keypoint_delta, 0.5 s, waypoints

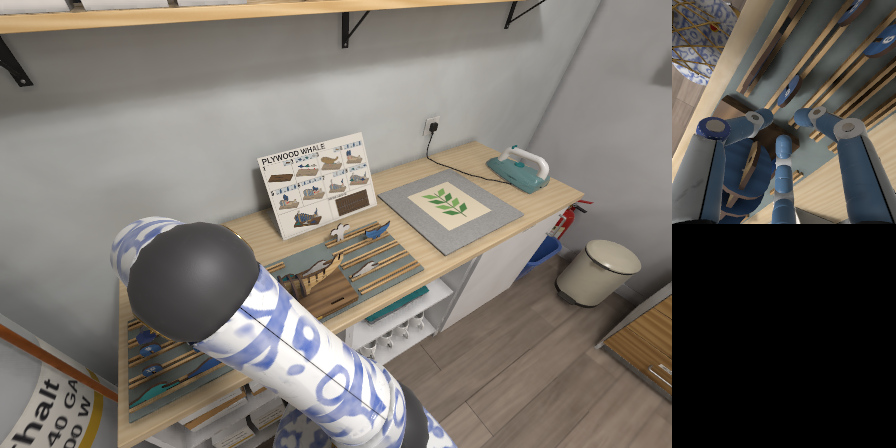R -319 619 318, 1 100 0, -60 1 80, 26, tips 0 -21 147, 18 10 147, -18 10 147. Base. Camera 731, 0 68 74, 100 0 0

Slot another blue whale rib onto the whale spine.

R486525491496501493501500508t500501500i500500500m500500500 B500500500
